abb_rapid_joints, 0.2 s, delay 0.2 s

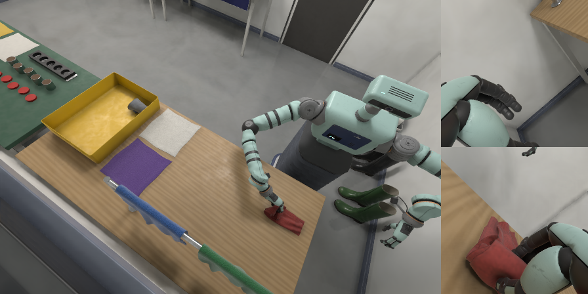R joints 51 58 -41 92 126 -55 -41, 551 -152 829, 11 34 -93, 26 90 36, 11, tips 13 27 104, 18 50 105, 3 50 105. L joints 89 93 -69 129 92 -78 88, 493 269 972, 0 -1 -100, -100 0 0, 40, tips 13 -13 104, 18 -66 105, 3 -66 105. Torso joints 176. Base. Camera 968 -366 1832, -50 -17 -85, -46 88 10
T_ROB_R: MoveAbsJ [51.2,57.8,-40.9,92.1,125.9,-54.9,-40.9], vmax, fine, tool0;
T_ROB_R: g_MoveTo 10.9;
T_ROB_R: Set_thumb [12.5,26.5,103.6];
T_ROB_R: Set_index [17.5,49.8,104.7];
T_ROB_R: Set_middle [3.3,50.2,104.7];
T_ROB_L: MoveAbsJ [89.3,93.4,-68.6,129.1,92.0,-78.4,87.6], vmax, fine, tool0;
T_ROB_L: g_MoveTo 40.2;
T_ROB_L: Set_thumb [12.5,-13.4,104.1];
T_ROB_L: Set_index [17.9,-66.1,105.1];
T_ROB_L: Set_middle [3.2,-66.2,104.9];
Set_torso [176.3];
Set_base [0.0,0.0,0.0];

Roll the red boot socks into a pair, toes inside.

T_ROB_R: MoveAbsJ [66.5,58.5,-53.1,92.6,118.2,-65.7,-21.9], vmax, fine, tool0;
T_ROB_R: g_MoveTo 0.0;
T_ROB_R: Set_thumb [12.6,28.0,103.8];
T_ROB_R: Set_index [17.5,47.9,104.7];
T_ROB_R: Set_middle [3.4,47.9,103.9];
T_ROB_L: MoveAbsJ [89.3,93.5,-68.6,129.2,92.0,-78.3,87.6], vmax, fine, tool0;
T_ROB_L: g_MoveTo 40.4;
T_ROB_L: Set_thumb [12.9,-12.6,103.9];
T_ROB_L: Set_index [17.9,-66.0,105.1];
T_ROB_L: Set_middle [3.2,-66.1,104.8];
